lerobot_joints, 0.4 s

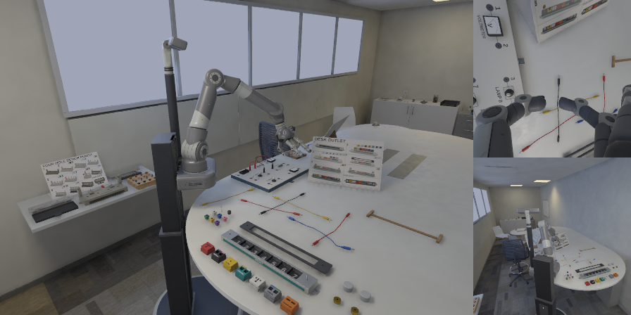R joints -57 21 -45 110 -13 46 61, 607 103 215, 31 -18 -93, 49 -81 32, 20, tips 0 -23 157, 30 125 157, 0 21 160, -30 122 159. Torso joints 973. Base. Camera 197 -1453 798, 5 94 -35, 100 -7 -2
{"j1.pos": -56.7, "j2.pos": 21.1, "j3.pos": -45.4, "j4.pos": 109.9, "j5.pos": -12.5, "j6.pos": 46.3, "j7.pos": 61.0, "grip.pos": 13, "thumb_x.pos": 0.0, "thumb_y.pos": -22.6, "thumb_z.pos": 157.5, "index_x.pos": 30.3, "index_y.pos": 124.5, "index_z.pos": 157.0, "middle_x.pos": 0.0, "middle_y.pos": 21.1, "middle_z.pos": 160.1, "ring_x.pos": -30.3, "ring_y.pos": 122.1, "ring_z.pos": 159.4, "t1.pos": 973.0, "forward.pos": 0.0, "left.pos": 0.0, "turn_left.pos": 0.0}

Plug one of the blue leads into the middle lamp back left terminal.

{"j1.pos": -53.7, "j2.pos": 19.2, "j3.pos": -51.4, "j4.pos": 115.8, "j5.pos": -11.7, "j6.pos": 34.9, "j7.pos": 68.5, "grip.pos": 13, "thumb_x.pos": 0.0, "thumb_y.pos": -22.5, "thumb_z.pos": 157.6, "index_x.pos": 30.3, "index_y.pos": 124.4, "index_z.pos": 157.2, "middle_x.pos": 0.0, "middle_y.pos": 20.9, "middle_z.pos": 160.0, "ring_x.pos": -30.3, "ring_y.pos": 125.4, "ring_z.pos": 156.1, "t1.pos": 973.0, "forward.pos": -0.1, "left.pos": 0.0, "turn_left.pos": 0.0}
